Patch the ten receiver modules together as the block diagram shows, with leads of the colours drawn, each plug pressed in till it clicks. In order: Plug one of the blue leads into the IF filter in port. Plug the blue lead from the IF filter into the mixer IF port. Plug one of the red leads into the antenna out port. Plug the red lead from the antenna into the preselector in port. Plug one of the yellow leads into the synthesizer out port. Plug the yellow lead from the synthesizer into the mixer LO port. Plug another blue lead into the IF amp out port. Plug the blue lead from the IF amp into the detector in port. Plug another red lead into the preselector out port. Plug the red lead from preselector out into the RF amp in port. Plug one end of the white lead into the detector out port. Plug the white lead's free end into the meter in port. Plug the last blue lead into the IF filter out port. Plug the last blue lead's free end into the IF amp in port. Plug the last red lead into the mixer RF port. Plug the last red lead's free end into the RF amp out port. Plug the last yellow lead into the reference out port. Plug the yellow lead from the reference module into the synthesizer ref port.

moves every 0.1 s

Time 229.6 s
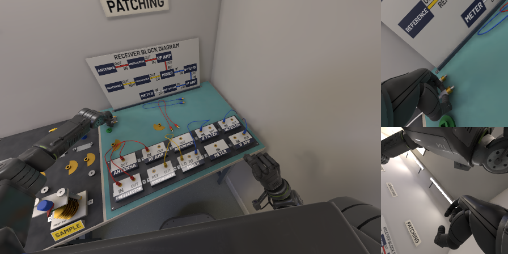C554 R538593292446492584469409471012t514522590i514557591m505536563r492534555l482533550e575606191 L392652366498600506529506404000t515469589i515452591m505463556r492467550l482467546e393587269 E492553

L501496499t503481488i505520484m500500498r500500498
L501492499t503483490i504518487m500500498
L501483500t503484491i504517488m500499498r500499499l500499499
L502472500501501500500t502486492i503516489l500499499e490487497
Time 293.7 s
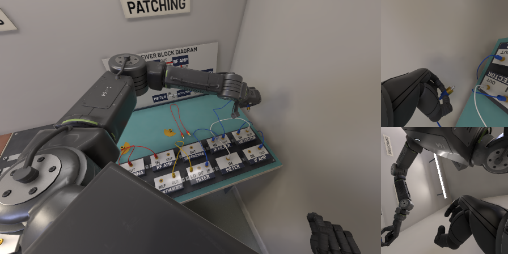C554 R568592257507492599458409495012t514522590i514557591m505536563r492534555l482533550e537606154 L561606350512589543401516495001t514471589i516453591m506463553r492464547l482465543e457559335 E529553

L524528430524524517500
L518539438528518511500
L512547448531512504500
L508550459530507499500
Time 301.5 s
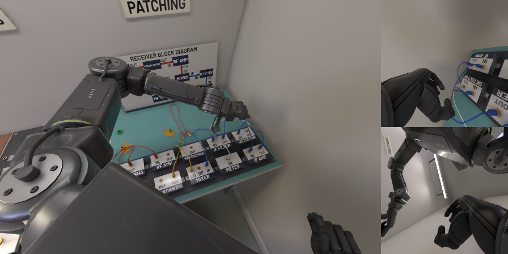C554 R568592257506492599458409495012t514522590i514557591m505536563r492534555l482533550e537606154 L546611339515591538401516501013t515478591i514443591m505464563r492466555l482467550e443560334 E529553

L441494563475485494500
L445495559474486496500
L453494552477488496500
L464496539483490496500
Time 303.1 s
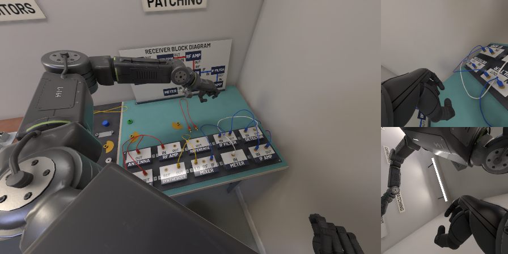C554 R568591256506492599458410496012t514522590i514557591m505536563r492534555l482533550e538605151 L521608364520598506406521472013t515478591i514443591m505464563r492466555l482467550e424553327 E529553

B473468553
B479476540
B490488521
hold
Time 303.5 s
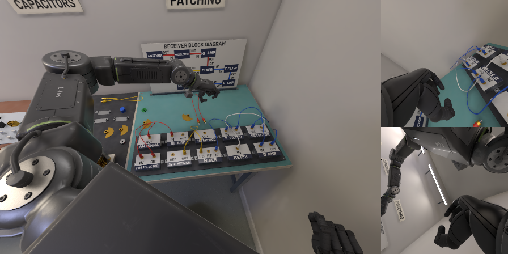C553 R568591257506491599458409495012t514522590i514557591m505536563r492534555l482533550e537606156 L521607366520598507406521473013t515478591i514443591m505464563r492466555l482467550e423554331 E529553

hold
hold
hold
hold
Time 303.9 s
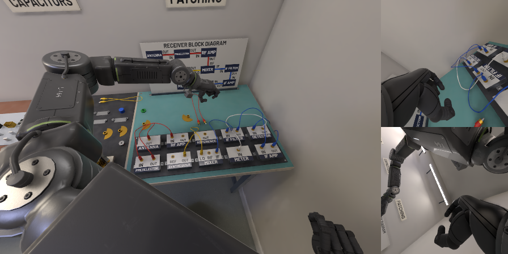C554 R568591257506492599458409495012t514522590i514557591m505536563r492534555l482533550e538605153 L521608365520598506406521472013t515478591i514443591m505464563r492466555l482467550e424553328 E529553

hold
hold
hold
hold
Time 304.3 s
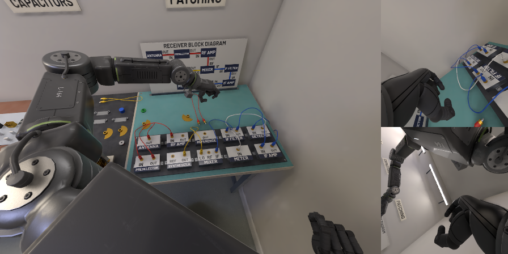C554 R568591257506492599458409495012t514522590i514557591m505536563r492534555l482533550e538605153 L521608365520598506406521472013t515478591i514443591m505464563r492466555l482467550e424553328 E529553

hold
hold
L500504499500497502500
L499511501499493504500
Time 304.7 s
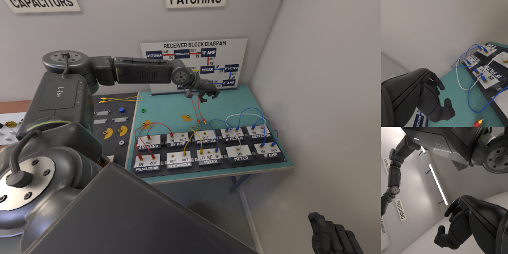C554 R568591257506492599458409495012t514522590i514557591m505536563r492534555l482533550e538605153 L521608365520598506406520472013t515478591i514443591m505464563r492466555l482467550e424553329 E529553

L499523504497486508500
L498533506495480511500
L497544508493474514500
L497552510491471515500
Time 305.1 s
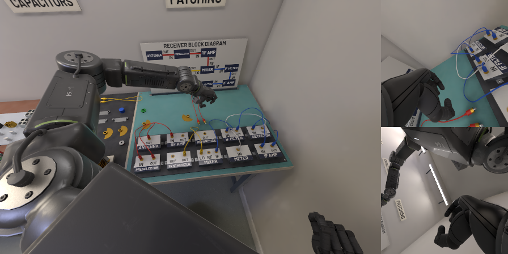C554 R568591257507492599458409495012t514522590i514557591m505536563r492534555l482533550e538605153 L520620368505600502414506450013t515478591i514443591m505464563r492466555l482467550e429554331 E529553

L497554509491472514500e535517510
L497553508492475512500e534518508
L497545505494482509500
L498537503496489505500
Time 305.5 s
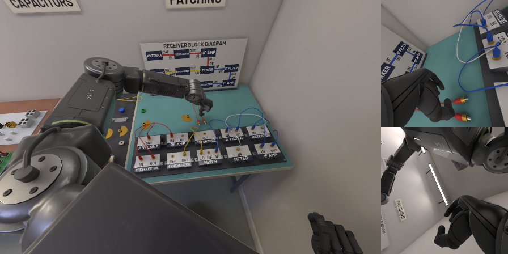C554 R568591257507492599458409495012t514522590i514557591m505536563r492534555l482533550e537605153 L518637370493599492430490429013t515478591i514443591m505464563r492466555l482467550e439560333 E529553

L498526501498494503500
L499517500
L499509499
L500504499
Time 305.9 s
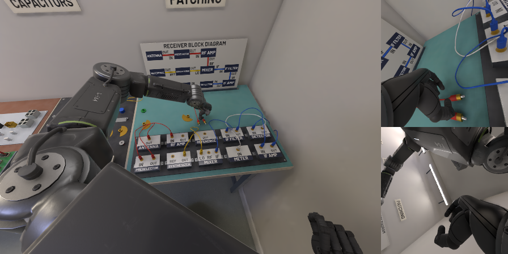C554 R568591257506492599458409495012t514522590i514557591m505536563r492534555l482533550e537605153 L518643370492599491433488427013t515478591i514443591m505464563r492466555l482467550e442564333 E529553

hold
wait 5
L501499498
hold
hold
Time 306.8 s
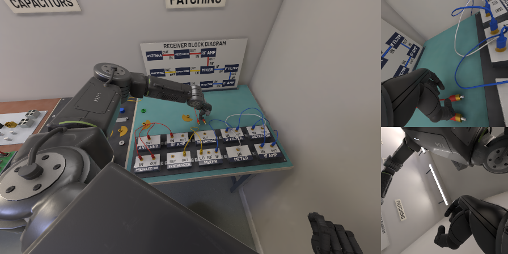C554 R568591257506492599458409495012t514522590i514557591m505536563r492534555l482533550e537605153 L518643370492599491433488427013t515478591i514443591m505464563r492466555l482467550e442564333 E529553

hold
L499505498t500499500
L499510498t500496499i501503499m500500499r500500499
L499513497t500499500i500501500m500500499r500501500
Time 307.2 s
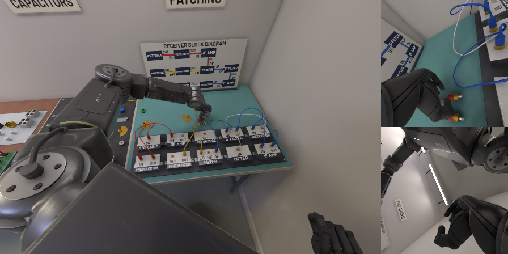C554 R568591257506492599458409495012t514522590i514557591m505536563r492534555l482533550e537605153 L518645370491599491433488427011t515477590i515444591m505464562r492466555l482467550e443565333 E529553

L499513497t500496499i500503499r500500499
L499512497t500501500i500499500m500500501r500500501
L499511498m500500501
L499507499i500499501
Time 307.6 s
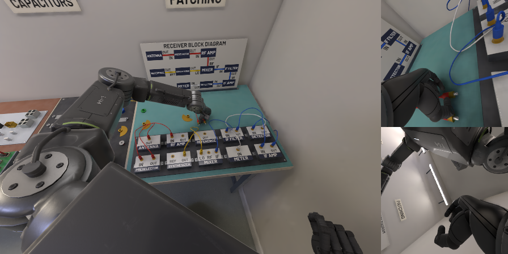C554 R568591257506492599458409495012t514522590i514557591m505536563r492534555l482533550e537605153 L518649369491599491433488427010t515476590i515444591m505464562r492466556l482467550e443567333 E529553

L500505499
hold
hold
hold
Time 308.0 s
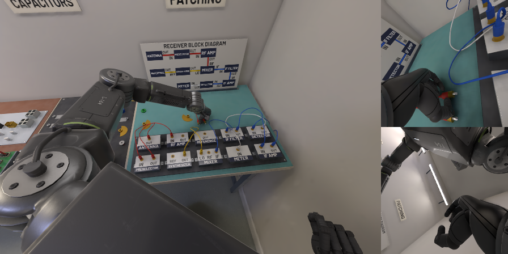C554 R568591257506492599458409495012t514522590i514557591m505536563r492534555l482533550e537605154 L518650370492599491433488427011t515477590i515445591m505464563r492466556l482467550e444568333 E529553

Lt500495500i500504500
hold
L499501498i501504500
Lt500501500i501504501
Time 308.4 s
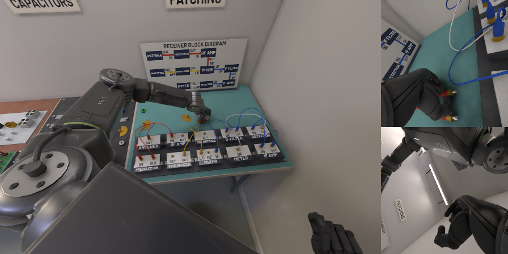C554 R568591257506492599458409495012t514522590i514557591m505536563r492534555l482533550e537606154 L518650369492599491433488427005t515473590i515448591m505464563r492466556l482467550e444568333 E529553

Lt500498499i500504499m500500499r500500499
Lt501487493i502512493m500500498r500500498l501500498
Lt503478486i504518486m500500497r500500497
Lt504477485i505519485m500500497
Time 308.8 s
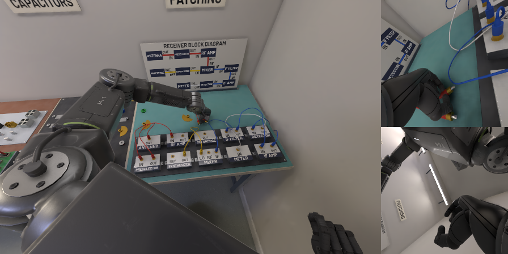C554 R568591257506492599458409495012t514522590i514557591m505536563r492534555l482533550e537605153 L518650369492599491433488427000t515470589i515451590m505464561r492466554l482467548e444568333 E529553

Lt503477485i505522484m500500497r500500498l501500498
Lm500500497r500500498
Lr500500498l500500498
Li505522482m500500497r500500498l500500498
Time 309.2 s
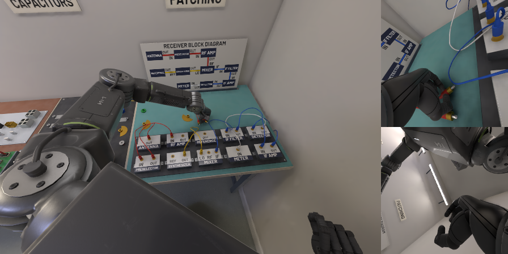C554 R568591257506492599458409495012t514522590i514557591m505536563r492534555l482533550e537605154 L518650369492599491433488427000t516470589i516451591m505463557r492467551l483467546e444568333 E529553

hold
Lm500500498r500500498l500499498
Lt502479485i505521483m500499498r500500498
L499497500t501482488i504519486r500499498
L499492501t501484490i504517488l500499499
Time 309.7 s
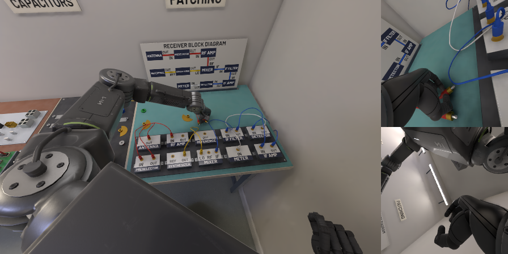C554 R568591257506492599458409495012t514522590i514557591m505536563r492534555l482533550e537606154 L518650369492599491433488427000t516470589i515451591m505463553r492466549l482466544e444568333 E529553

L499483501501503499500t501485491i504516489
L500474500502506499500t501486492i503515490m500500499r500499499e493483502
L501465497503513499500t500487493
L502459493505520499500i503514491
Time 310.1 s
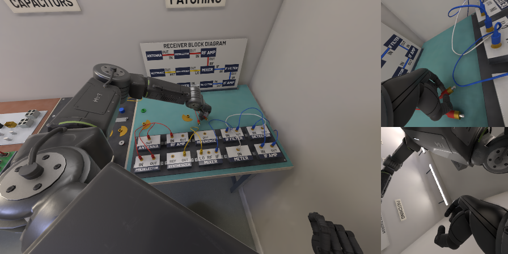C554 R568591257506492599458409495012t514522590i514557591m505536563r492534555l482533550e537605153 L518645370492599493430489429000t516470590i516451591m505462553r492465548l482465543e441564333 E529553

L504455487513529495500t501488493r499499499
L505455481522536492500i502513491
L505457476526540491500
L505460473526541492500t501488494i502513492r500499500
